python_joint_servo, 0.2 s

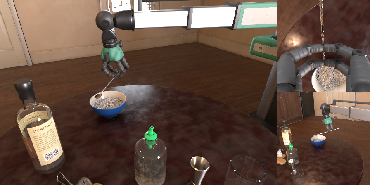R joints 15 167 187 -9 -96 -148, 821 -247 116, -14 -13 -98, -68 73 0, 0, tips 18 -8 130, 18 7 130, -18 7 130, -18 -7 130. Torso joints 478. Camera 1035 507 444, -34 -81 -47, -92 40 -2
arm.servo_j([0.260, 0.167, 0.187, -0.165, -1.677, -2.589])
arm.gripper.move(0.000)
arm.move_thumb(0.018, -0.008, 0.130)
arm.move_index(0.018, 0.007, 0.130)
arm.move_middle(-0.018, 0.007, 0.130)
arm.move_ring(-0.018, -0.007, 0.130)
torso.move(0.478)

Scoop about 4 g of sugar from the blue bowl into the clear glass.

arm.servo_j([0.233, 0.175, 0.195, -0.305, -1.744, -2.634])
arm.move_thumb(0.018, -0.007, 0.129)
arm.move_index(0.018, 0.002, 0.128)
arm.move_middle(-0.018, 0.003, 0.128)
arm.move_ring(-0.018, -0.003, 0.128)
torso.move(0.477)
